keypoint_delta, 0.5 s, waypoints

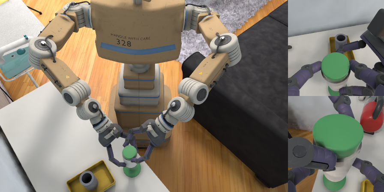R -53 851 261, 59 62 -52, -66 0 -75, 49, tips 0 -34 146, 0 32 147. L -46 784 260, -70 60 -38, -48 0 88, 42, tips 0 29 145, 0 -30 146. Base. Camera 1000, 0 85 53, 100 0 0

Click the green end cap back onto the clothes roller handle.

R500500500510499510491499489t500493500i500508500 L500501500493501515508502487t500509500i500493500 B500500500
